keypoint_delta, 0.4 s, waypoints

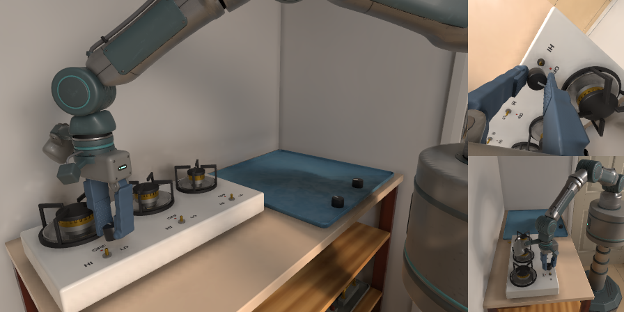R -242 279 500, -1 100 0, -90 -1 44, 32. Base. Camera 387, -1 28 96, 100 3 0

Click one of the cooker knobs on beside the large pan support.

R493507484495499500506499502 B500499500
